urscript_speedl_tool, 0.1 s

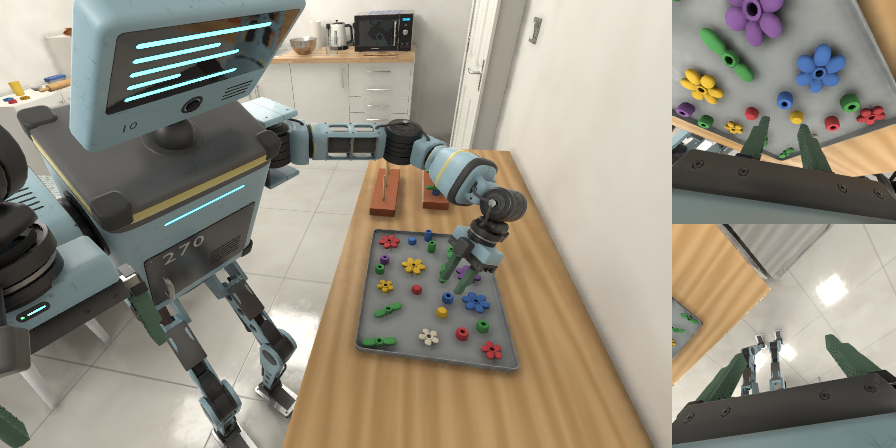R -239 284 171, 0 100 0, -64 0 -77, 110. L 244 576 555, -40 91 -15, 33 -1 -94, 40. Base. Camera 1429, -3 58 81, 100 5 0

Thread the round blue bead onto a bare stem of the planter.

speedl(in_tool([0.000, 0.000, 0.000, 0.00, 0.00, 0.00]), a=5) # right
rq_move(0) # right
speedl(in_tool([0.044, 0.001, 0.110, 0.00, 0.00, 0.00]), a=5) # left
rq_move(162) # left
set_base([0.000, 0.000, 0.00])
